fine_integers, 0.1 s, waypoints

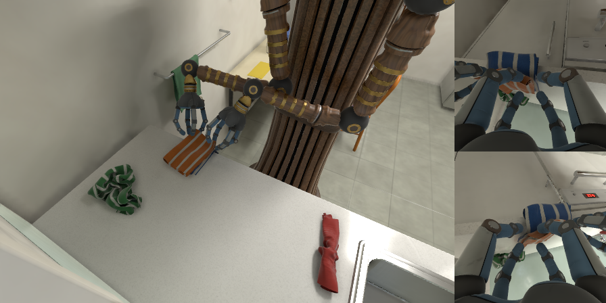R 416 -367 957, 51 38 -77, 34 73 59, 48, tips 0 -34 179, 34 0 179, 0 34 179, -34 0 179. L 397 -223 956, 60 -23 -77, -53 61 -59, 48, tips 0 34 179, 34 0 179, 0 -34 179, -33 0 179. Camera 936 250 1701, -53 -40 -75, -61 79 0
41575,-36652,95678,7016,25211,7527,4810,0,-3388,17897,3403,4,17865,-34,3381,17878,-3426,5,17896,39711,-22348,95565,-10257,23565,-6466,4806,0,3354,17908,3390,13,17906,26,-3411,17851,-3343,3,17875

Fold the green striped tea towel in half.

41022,-37390,95810,7071,25332,7487,4791,0,-3369,17890,3385,-5,17867,-46,3383,17871,-3415,10,17900,38951,-21700,95697,-10336,23671,-6472,4859,0,3365,17908,3377,13,17910,44,-3518,17897,-3351,1,17875
